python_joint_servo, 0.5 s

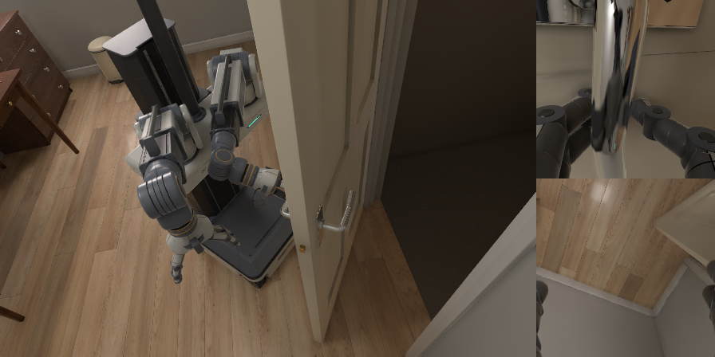R joints 30 116 157 0 -115 -102, 504 -429 1065, 1 0 -100, 31 95 0, 126, tips 0 -75 146, 12 74 147, -12 74 147. L joints -51 95 84 -63 -77 77, 573 -134 996, 84 35 -42, -40 -13 -91, 4, tips 0 11 145, 12 -9 146, -12 -10 146. Torso joints 548. Camera 894 -534 1730, -48 42 -77, 78 60 -15
right.servo_j([0.517, 2.024, 0.157, 0.000, -2.015, -1.776])
right.gripper.move(0.126)
right.move_thumb(0.000, -0.075, 0.146)
right.move_index(0.012, 0.074, 0.147)
right.move_middle(-0.012, 0.074, 0.147)
left.servo_j([-0.886, 1.652, 0.084, -1.108, -1.346, 1.341])
left.gripper.move(0.004)
left.move_thumb(0.000, 0.011, 0.145)
left.move_index(0.012, -0.009, 0.146)
left.move_middle(-0.012, -0.010, 0.146)
torso.move(0.548)

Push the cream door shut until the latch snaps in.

left.servo_j([-0.885, 1.651, 0.084, -1.108, -1.344, 1.339])
left.gripper.move(0.005)
left.move_index(0.012, -0.011, 0.147)
left.move_middle(-0.012, -0.011, 0.146)
